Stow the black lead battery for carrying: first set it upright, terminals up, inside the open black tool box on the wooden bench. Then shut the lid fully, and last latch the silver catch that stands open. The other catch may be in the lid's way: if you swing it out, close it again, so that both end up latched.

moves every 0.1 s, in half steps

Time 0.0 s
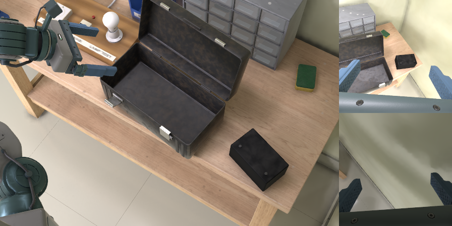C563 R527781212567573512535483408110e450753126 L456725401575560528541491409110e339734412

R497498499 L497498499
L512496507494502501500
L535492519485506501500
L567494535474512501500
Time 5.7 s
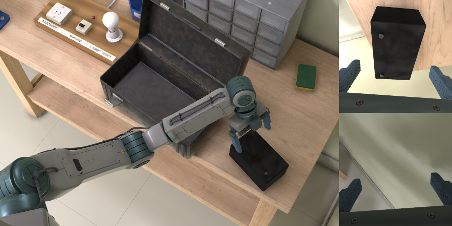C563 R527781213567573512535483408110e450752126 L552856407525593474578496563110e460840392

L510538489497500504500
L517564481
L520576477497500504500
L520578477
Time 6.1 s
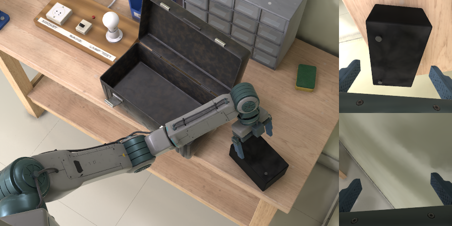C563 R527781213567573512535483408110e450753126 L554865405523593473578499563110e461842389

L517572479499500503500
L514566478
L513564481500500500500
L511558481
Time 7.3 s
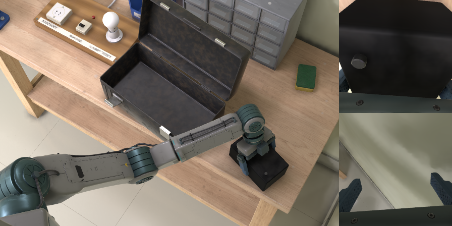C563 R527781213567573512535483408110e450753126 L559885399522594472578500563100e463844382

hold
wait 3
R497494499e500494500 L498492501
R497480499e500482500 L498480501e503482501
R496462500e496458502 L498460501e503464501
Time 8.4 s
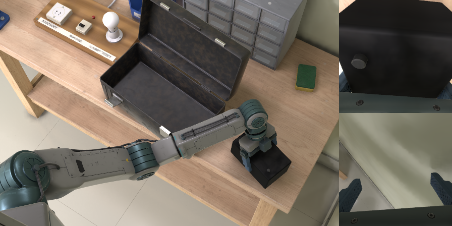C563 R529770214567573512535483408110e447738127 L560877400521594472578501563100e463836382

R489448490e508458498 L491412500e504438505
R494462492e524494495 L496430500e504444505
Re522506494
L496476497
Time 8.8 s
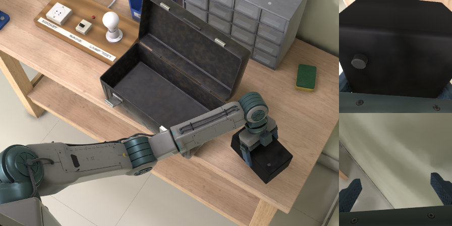C563 R528763213567573512535483408110e449735126 L559868400522594472578500563100e463827382

R492498493
hold
hold
hold
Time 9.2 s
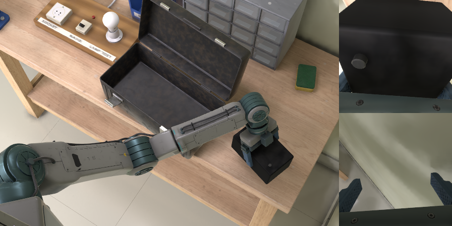C563 R528763214567573512535483408110e450737126 L560868400522594472578501563100e463827382

L481464507
L470448516501498497500
L450424530501496497500
L433408540501494497500
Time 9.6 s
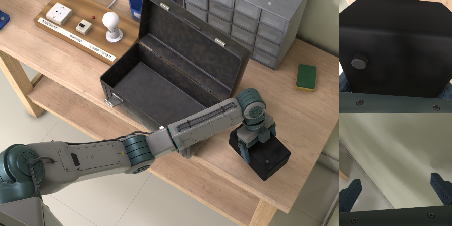C563 R529763213567573512535483408110e450737126 L556863402522594473577500564100e460828384

L415402551501492497500
L404408558503492496500
L395426564503492496500
L391446569504494498500
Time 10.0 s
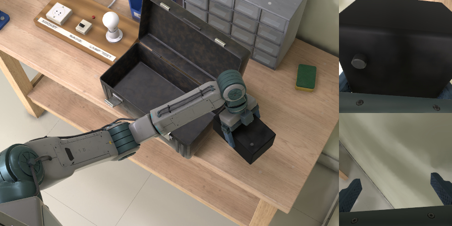C563 R528763213567573512535483408110e450737126 L542851411525593475574498567100e447829396

L387464570502494499500
L386476573502492499500
L384482572504492498500
L382482573504492498500
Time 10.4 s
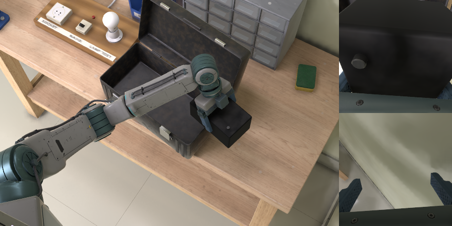C563 R528763214567573512535483408110e450737126 L525849423527593476571497570100e427827410

L381482571504492498500
L383480570504492498500
L383480570504492498500
L383480570504494498500
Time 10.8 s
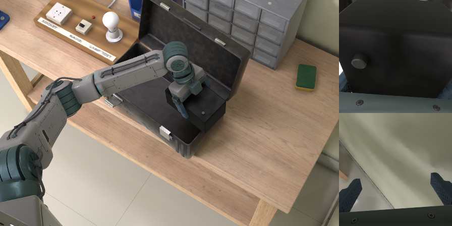C563 R528763214567573512535483408110e450737126 L506849436530593479568495574100e403816424

L385480570502494499500
L392480566502494499500
L410478553503494501500
L432478539504494500500
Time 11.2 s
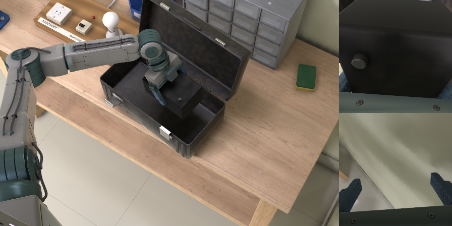C563 R527763214567573512535483408110e450737126 L488849448532593480565494576100e383791435

L460478519
L481478507
hold
hold
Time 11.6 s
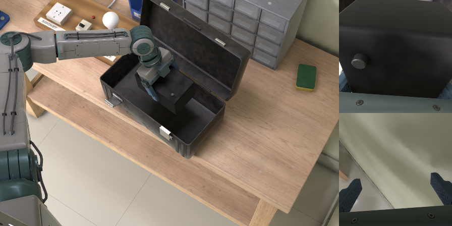C563 R528763214567573512535483408110e450737126 L484849451531593482564493577100e380780438

L494480496
hold
hold
L493498494500500500500
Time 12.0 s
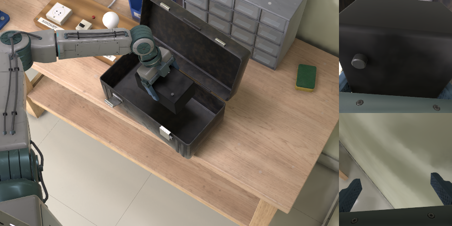C563 R528763214567573512535483408110e450736126 L484849451531593482564493577100e380779438

L496520495498500501500
L497552495496500502500
L498576496495500503500
L498592496495500504500
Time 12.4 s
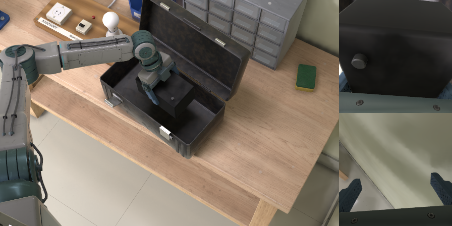C563 R528763214567573512535483408110e450737126 L484859451530593480564496577100e382794434

L497598495495500504500
L497588493495500504500
L497572493
L495544494
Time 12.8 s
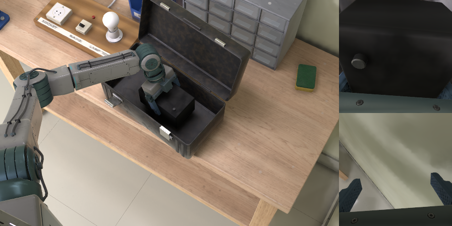C563 R528763214567573512535483408110e450737126 L484878451527593477564500577100e387812425

L496522495
L496506495
L497512495500500500510
Re495484503 L497506495
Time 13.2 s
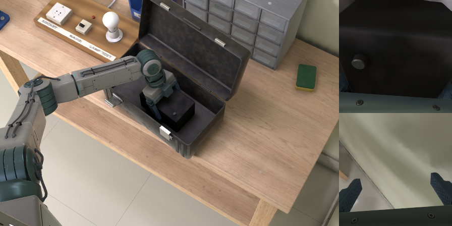C563 R528763214567573512535483408110e450737126 L484884451527593477564500577100e389816422

R496500491
hold
hold
L496502500
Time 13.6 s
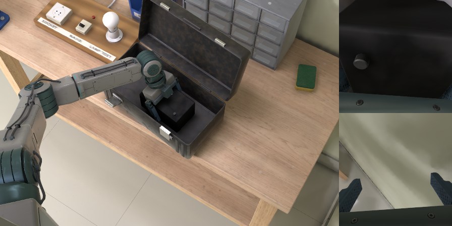C563 R527763212567573512535483408110e450735126 L484884450527594477564500577110e390817422

hold
hold
hold
hold
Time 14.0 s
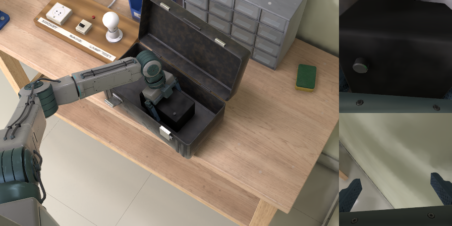C563 R527763213567573512535483408110e450735126 L484884451527594477564500577110e390817422

hold
hold
L499496498
hold
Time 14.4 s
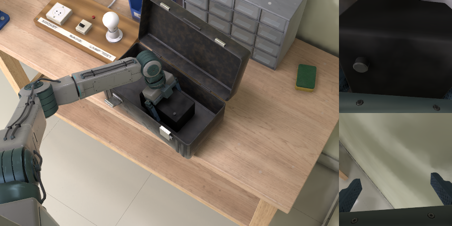C563 R527763213567573512535483408110e450735126 L484884450527594477564500577110e390817422

hold
hold
L499474498
L499450498
L499418498502500499500
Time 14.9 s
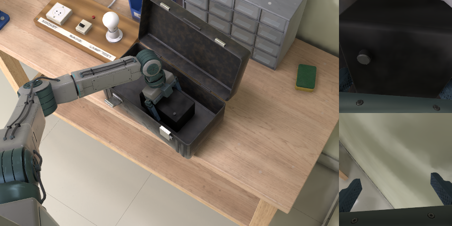C563 R527763213567573512535483408110e450735126 L484881450527593477564500577110e389816423

L500402496
L508404483508500498500
L520416471516498497500
L533432452529498495500
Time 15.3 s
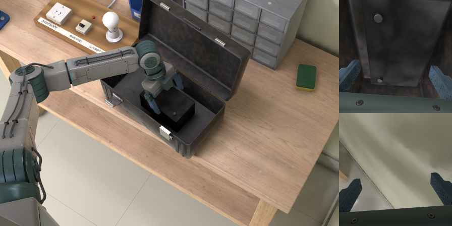C563 R527763213567573512535483408110e450735126 L485866448528594481564496577110e385806429

L546440439539496493500
L550444432543498493500
L546448434540498492500
L525460440529498495500
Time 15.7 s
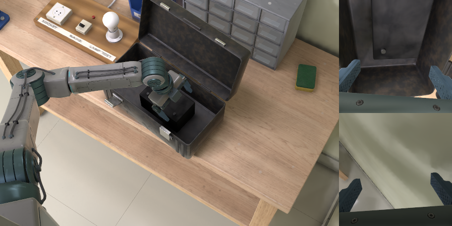C563 R527763213567573512535483408110e449735126 L493857438531595504562476575110e386810426

L501474446518498496500
L479488450
L465496454504500498500
L468496464
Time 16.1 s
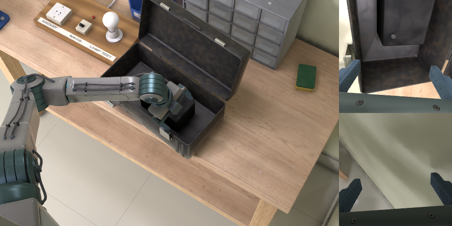C563 R528763213567573512535483408110e450735126 L492854429533594512561469573109e384812425

L476492478
L489480496503500501500
L497470517506496504490
L502446543513494505500
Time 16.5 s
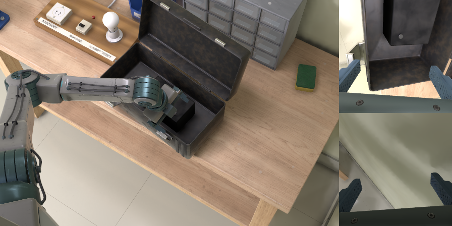C563 R527763213567573512535483408110e450735126 L490852427533594514560468573110e382808426

L505422568521490508483
L508404589528488509500
L510396597531486510485
L514396601533486509500
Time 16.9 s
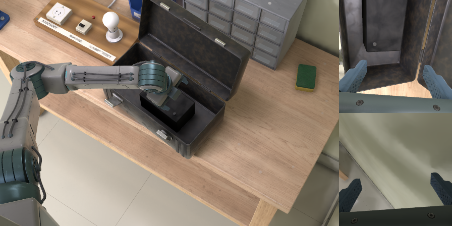C563 R527763213567573512535483408110e450735126 L492838441527592529558461572089e388803431

L518398604533486509500
L523402606533486509500
L527406609534486511497
L531414609530486512500
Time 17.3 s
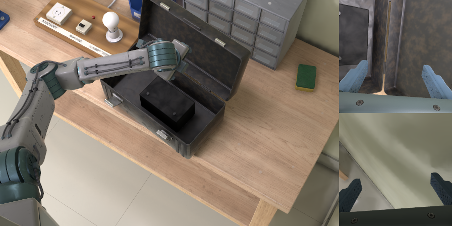C563 R527763213567573512535483408110e450735126 L495821459519586547554451568086e401806430

L535426607526486512500
L545450605515490513500
L553476599505494515500
L559502587494498516500
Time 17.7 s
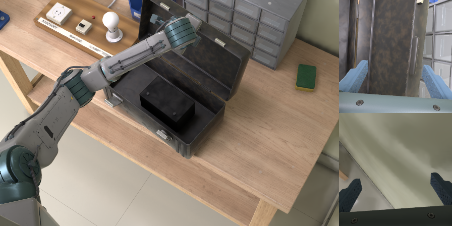C563 R527763213567573512535483408110e450735126 L503811477509582557554448566086e421809426

L555520571490500516500
L539538546486500513500
L522552523486500513500
L504558505489500510500
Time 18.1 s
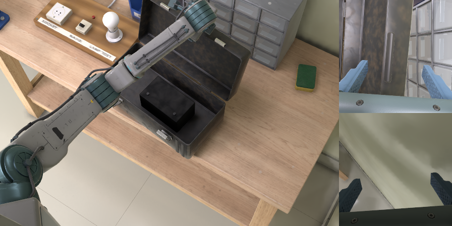C563 R528763213567573512535483408110e450735126 L510817487501587550558459570086e437808422

L496556495491500509500
L493538494
hold
hold
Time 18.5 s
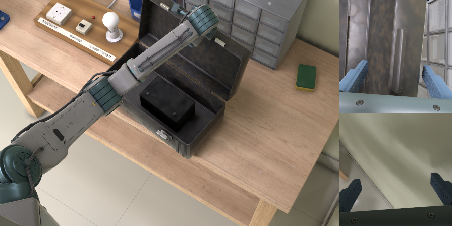C563 R527763213567573512535483408110e450735126 L510824487498589546559464572086e438809420

hold
hold
L486490484501502497491
L473480471504502494482
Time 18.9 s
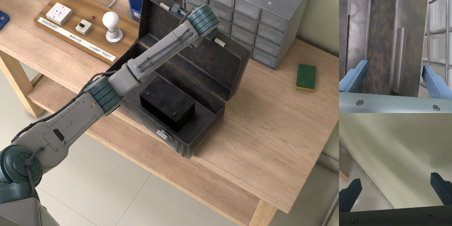C563 R528763213567573512535483408110e450735126 L510824486498589546560464572086e438810420

L455470451508502489500
L440470433513500485484
L427482419514502482500
L421490411513502481500
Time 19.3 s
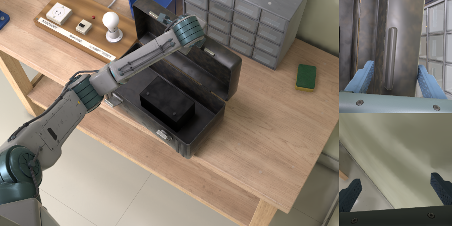C563 R527763213567573512535483408110e450735126 L502819476506585553557453568067e420812425

L418500410513504481500
L420510409515502480500
L423526410515504480500
L427538410515504480503
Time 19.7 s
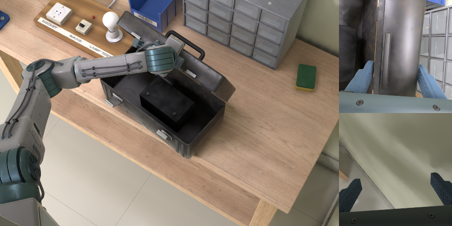C563 R527763213567573512535483408110e450735126 L489820461517577561551440562066e393801432

L432554415515504480500
L438566419515504480507
L444574427513504481500
L450578435514506482504
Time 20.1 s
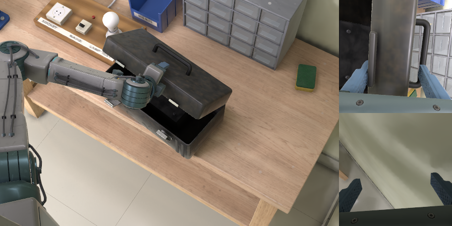C563 R527763213567573512535483408110e450735126 L478831448527568568545429554074e377786436

L455576446513504485500
L460570452511504486507
L467560462508502489500
L473550471506502493500
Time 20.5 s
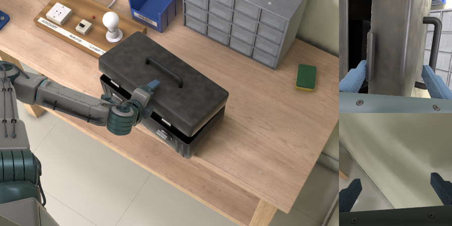C563 R527763213567573512535483408110e449734126 L471844440534561572540422548085e366800426

L482540480
L490532487
L495522494
L499514498
